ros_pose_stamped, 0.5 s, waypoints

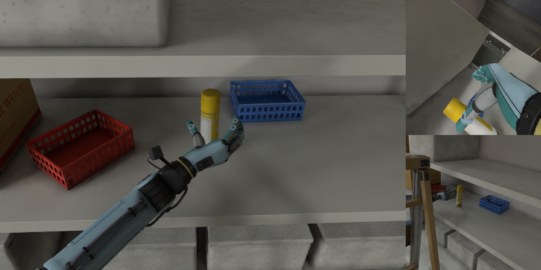R 214 -669 187, -27 -93 24, -92 32 22, 96, tips 17 -31 114, 21 91 126, 4 91 125, -12 91 122, -28 93 108. Camera 293 -22 617, -5 -81 -59, -100 5 1
pose: {position: {x: 0.2139, y: -0.6691, z: 0.1870}, orientation: {x: 0.423, y: -0.447, z: 0.399, w: 0.680}}
gripper: {position: 0.0960}
thumb: {thumb_x: 0.0170, thumb_y: -0.0313, thumb_z: 0.1139}
index: {index_x: 0.0213, index_y: 0.0907, index_z: 0.1257}
middle: {middle_x: 0.0040, middle_y: 0.0911, middle_z: 0.1252}
ring: {ring_x: -0.0124, ring_y: 0.0914, ring_z: 0.1216}
little: {little_x: -0.0276, little_y: 0.0928, little_z: 0.1079}

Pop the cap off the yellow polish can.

pose: {position: {x: 0.2072, y: -0.8139, z: 0.1728}, orientation: {x: 0.432, y: -0.436, z: 0.415, w: 0.672}}
thumb: {thumb_x: 0.0169, thumb_y: -0.0316, thumb_z: 0.1137}
index: {index_x: 0.0214, index_y: 0.0912, index_z: 0.1257}
middle: {middle_x: 0.0040, middle_y: 0.0910, middle_z: 0.1252}
little: {little_x: -0.0281, little_y: 0.0935, little_z: 0.1080}
